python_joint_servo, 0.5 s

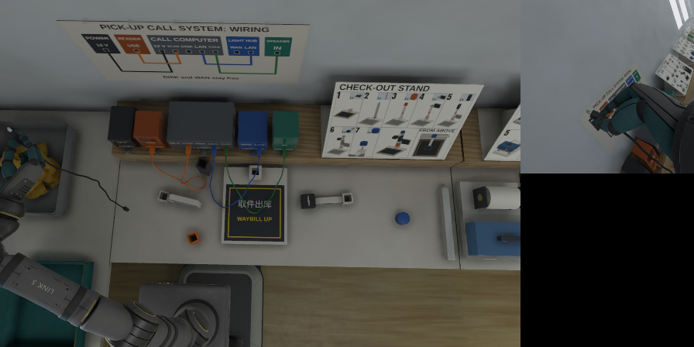R joints -41 13 19 52 -78 76 144, 479 272 635, 89 42 -18, 42 -91 0, 2, tips 13 28 104, 14 47 106, 5 38 53. Torso joints 520. Base. Camera 272 -198 1314, 22 0 -98, 2 -100 0
arm.servo_j([-0.708, 0.223, 0.335, 0.903, -1.361, 1.320, 2.516])
arm.gripper.move(0.002)
arm.move_thumb(0.013, 0.028, 0.104)
arm.move_index(0.014, 0.047, 0.106)
arm.move_middle(0.005, 0.038, 0.053)
torso.move(0.520)
base.move(0.000, 0.000, 0.000)

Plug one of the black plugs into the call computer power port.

arm.gripper.move(0.000)
arm.move_thumb(0.014, 0.035, 0.102)
arm.move_index(0.015, 0.040, 0.103)
